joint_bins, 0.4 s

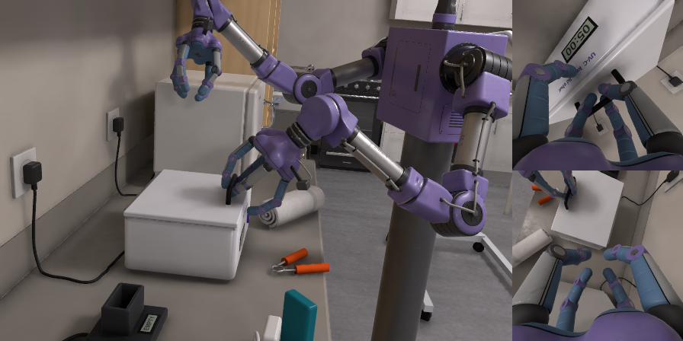R joints 66 -15 63 82 -145 126, 746 28 344, 15 52 -84, 76 -61 -24, 39, tips 0 -29 179, 29 0 178, 0 29 178, -29 0 178. L joints 14 26 115 65 -99 -62, 665 309 162, 66 -20 -72, 29 96 0, 10, tips 0 15 179, 64 0 179, 0 -15 179, -20 0 180. Camera 871 1412 546, -21 -93 -29, -98 20 8

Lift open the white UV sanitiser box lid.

128 128 129 129 127 129 51 128 128 128 128 128 128 128 128 128 128 128 128 134 133 133 125 148 126 13 128 129 128 126 128 128 126 128 128 128 128 128
